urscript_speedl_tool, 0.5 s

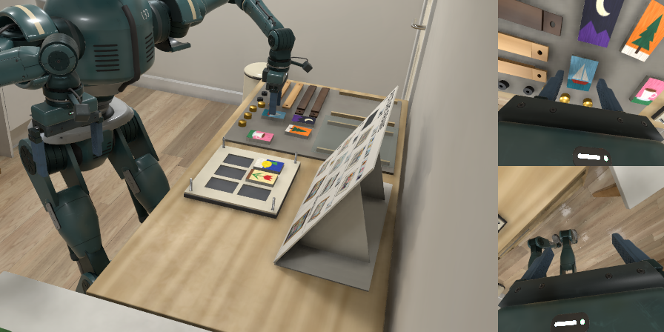R -308 529 888, 0 100 -1, -65 -1 -76, 110. L 126 658 1497, 0 100 0, -24 0 -97, 63. Base. Camera 1504, 4 51 86, 100 -7 0

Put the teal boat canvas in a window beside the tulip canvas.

speedl(in_tool([0.000, 0.000, 0.000, 0.00, 0.00, 0.00]), a=5) # right
rq_move(0) # right
speedl(in_tool([0.000, 0.000, 0.036, 0.00, 0.00, -0.02]), a=5) # left
rq_move(110) # left
set_base([0.000, 0.000, 0.000])
